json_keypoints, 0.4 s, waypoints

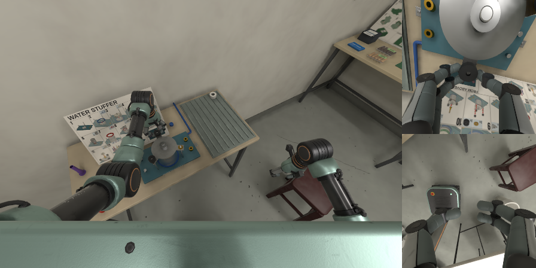R 351 -347 970, 1 0 -100, 7 -100 0, 26, tips 0 -22 130, 12 21 131, -12 21 131. L 581 229 954, 0 1 -100, -65 76 0, 23, tips 0 21 145, 12 -23 147, -12 -16 146. Base. Head 0 57. Camera 124 -1 1654, 54 0 -84, 0 -100 0
{"right": {"points": [350.1, -347.7, 1089.6, 349.2, -324.1, 969.7, 352.6, -370.1, 969.6], "thumb": [0.0, -22.1, 129.6], "index": [11.5, 21.0, 130.9], "middle": [-11.5, 21.0, 131.0]}, "left": {"points": [580.2, 228.5, 1074.3, 566.9, 245.5, 954.4, 594.7, 213.1, 954.3], "thumb": [0.0, 20.5, 145.0], "index": [11.5, -22.5, 146.9], "middle": [-11.5, -15.9, 146.2]}, "base": [0.0, 0.0, 0.000], "head": [0.001, 1.001]}

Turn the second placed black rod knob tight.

{"right": {"points": [349.8, -347.5, 1089.8, 349.0, -324.0, 969.9, 352.3, -370.0, 969.8], "thumb": [0.0, -22.7, 130.3], "index": [11.5, 21.1, 130.8], "middle": [-11.5, 21.2, 131.1]}, "left": {"points": [579.7, 228.1, 1076.5, 566.7, 245.3, 956.5, 593.6, 212.5, 956.4], "thumb": [0.0, 21.7, 145.1], "index": [11.5, -23.8, 147.0], "middle": [-11.5, -16.8, 146.2]}, "base": [-0.1, -0.1, 0.000]}
